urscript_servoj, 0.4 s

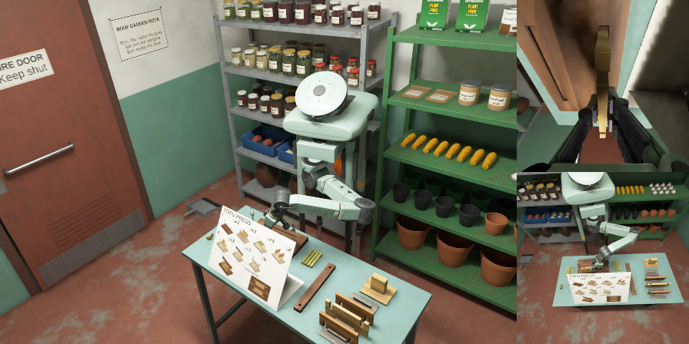R joints -62 90 73 126 66 83 -148, 585 -101 906, -6 -42 -91, 99 -13 0, 11. Torso joints 608. Base. Camera 1753 653 2105, -71 -46 -53, -49 86 -10
servoj([-1.0905, 1.5656, 1.2672, 2.2077, 1.1574, 1.4449, -2.5910])
rq_move(231)
set_torso([0.608])
set_base([0.000, 0.000, 0.0000])

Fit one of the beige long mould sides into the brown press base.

servoj([-1.0921, 1.5606, 1.2783, 2.2059, 1.1647, 1.4423, -2.5853])
rq_move(255)
set_base([0.000, 0.000, 0.0001])
